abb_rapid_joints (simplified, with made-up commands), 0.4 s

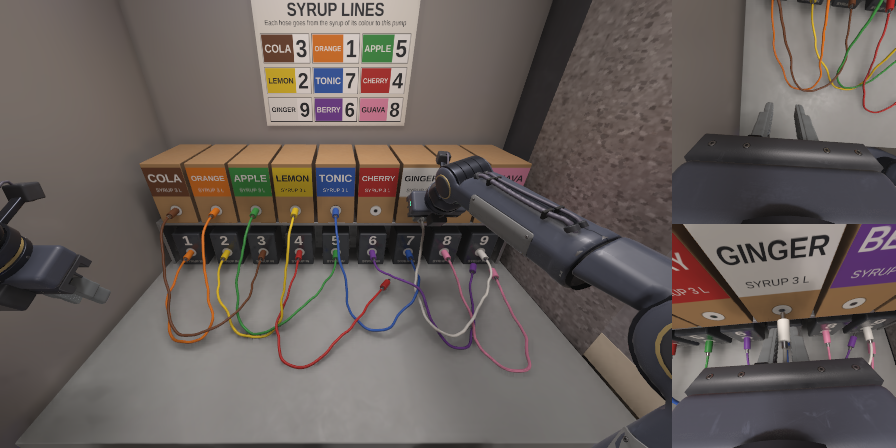R joints -11 19 4 73 -34 51 19, 625 -215 198, 70 0 -71, 0 -100 0, 16. L joints -29 -21 -23 87 -28 86 -4, 342 387 217, 43 0 -90, 0 -100 0, 30. Torso joints 338. Base. Head 0 31. Camera 62 1 515, 86 0 -52, 0 -100 0
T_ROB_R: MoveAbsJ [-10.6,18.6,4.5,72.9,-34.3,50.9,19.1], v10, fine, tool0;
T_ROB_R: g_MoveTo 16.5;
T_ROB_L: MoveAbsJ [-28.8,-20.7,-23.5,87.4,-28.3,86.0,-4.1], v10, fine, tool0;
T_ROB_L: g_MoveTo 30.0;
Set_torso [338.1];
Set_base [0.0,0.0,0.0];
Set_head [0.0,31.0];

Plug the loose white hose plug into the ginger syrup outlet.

T_ROB_R: MoveAbsJ [-10.6,18.7,4.6,72.6,-34.2,50.9,18.9], v10, fine, tool0;
T_ROB_R: g_MoveTo 8.7;
Set_base [0.2,0.0,0.0];
Set_head [0.0,31.2];
